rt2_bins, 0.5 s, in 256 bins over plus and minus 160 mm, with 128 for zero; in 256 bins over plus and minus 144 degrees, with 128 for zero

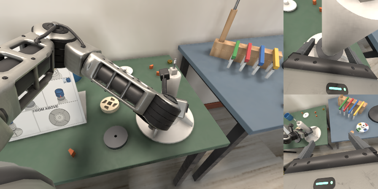R 420 -291 368, 59 49 -65, 64 -77 0, 110. L 458 81 96, 77 8 -63, 10 -100 0, 99. Base. Head 23 45. Camera 115 32 460, 65 28 -71, 40 -92 0

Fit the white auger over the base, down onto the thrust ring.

0 128 128 128 128 128 128 0 106 126 138 128 128 128 26 128 128 128 128 128
